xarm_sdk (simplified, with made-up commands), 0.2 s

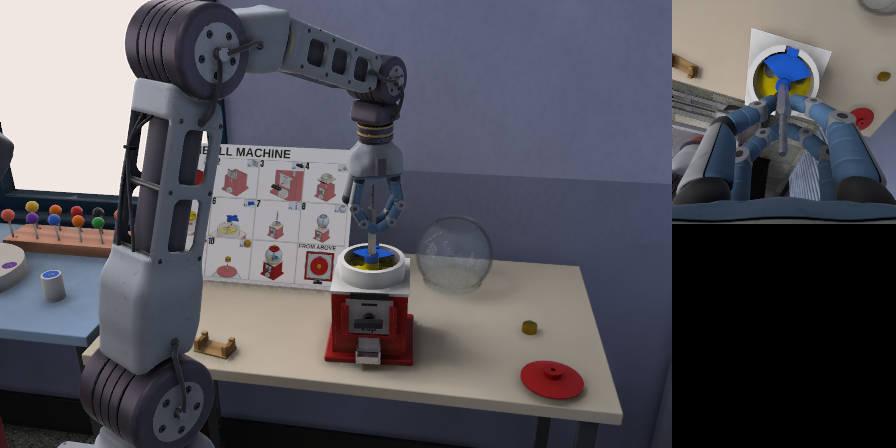R 745 -228 254, 0 0 -100, 35 -94 0, 10, tips 18 -13 146, 18 12 146, -18 6 144, -18 -6 143. Base. Camera -308 -373 728, 89 18 -41, 19 -98 -1
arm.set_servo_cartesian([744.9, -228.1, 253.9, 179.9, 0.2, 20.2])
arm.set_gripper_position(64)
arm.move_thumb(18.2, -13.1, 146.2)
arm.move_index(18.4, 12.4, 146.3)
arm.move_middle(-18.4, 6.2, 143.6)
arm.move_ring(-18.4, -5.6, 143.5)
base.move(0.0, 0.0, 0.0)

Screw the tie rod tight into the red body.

arm.set_servo_cartesian([743.9, -219.4, 254.0, 179.9, 0.2, -7.7])
arm.set_gripper_position(0)
arm.move_thumb(18.2, -4.7, 142.2)
arm.move_index(18.4, -0.6, 140.3)
arm.move_middle(-18.4, 0.2, 140.6)
arm.move_ring(-18.4, 1.0, 140.3)
base.move(0.0, 0.1, 0.0)
